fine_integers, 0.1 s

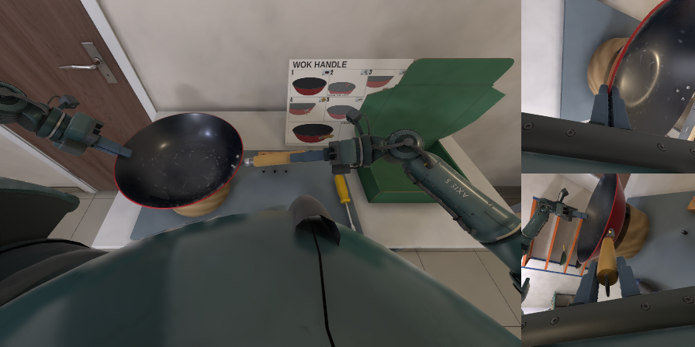R 398 -9 1018, -7 95 -31, 64 -20 -74, 26. L 348 437 985, 26 -49 -83, 12 -84 53, 3. Base. Head 12 55. Camera 99 15 1365, 56 12 -82, 21 -98 0
39812,-863,101793,-17764,-6980,-4025,2558,34838,43678,98548,25714,2526,2977,320,0,0,0,2097,9612

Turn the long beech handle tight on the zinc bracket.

39909,-835,101871,-17788,-6763,-3961,0,34896,43663,98599,25707,2541,2921,46,-13,-3,0,2098,9602
